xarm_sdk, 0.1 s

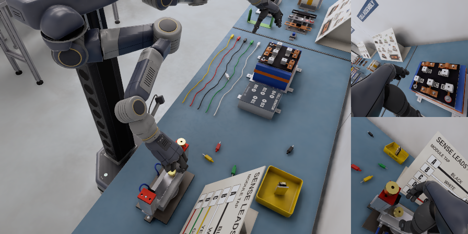R 470 -228 132, 0 0 -100, 99 10 0, 51, tips 15 14 125, 24 79 125, 6 79 125, -10 40 66, -22 39 60. L 441 511 231, 8 1 -100, -59 -81 -6, 96, tips 15 12 123, 21 -106 124, 4 -106 125, -13 -107 122, -28 -104 102. Base. Camera 754 -587 902, -38 52 -76, 81 59 -1
right.set_servo_cartesian([470.3, -228.1, 132.0, 179.8, 0.1, 96.0])
right.set_gripper_position(449)
right.move_thumb(14.8, 13.5, 124.5)
right.move_index(23.8, 79.3, 125.5)
right.move_middle(6.5, 79.1, 124.9)
right.move_ring(-10.0, 40.1, 65.6)
right.move_little(-21.6, 39.1, 59.5)
left.set_servo_cartesian([441.0, 510.5, 231.4, -176.7, -3.5, -36.5])
left.set_gripper_position(850)
left.move_thumb(15.0, 12.0, 123.1)
left.move_index(21.1, -105.6, 124.2)
left.move_middle(4.0, -106.2, 125.3)
left.move_ring(-12.6, -106.9, 121.5)
left.move_little(-28.2, -104.4, 102.2)
base.move(0.0, 0.0, 0.0)

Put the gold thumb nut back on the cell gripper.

right.set_servo_cartesian([470.0, -228.5, 116.5, 179.7, 0.0, 96.0])
right.set_gripper_position(447)
right.move_thumb(14.6, 13.6, 124.5)
right.move_index(23.7, 79.3, 125.5)
right.move_little(-21.6, 39.3, 59.1)
left.set_servo_cartesian([441.5, 510.2, 231.2, -176.6, -3.4, -36.5])
base.move(0.1, 0.0, 0.0)
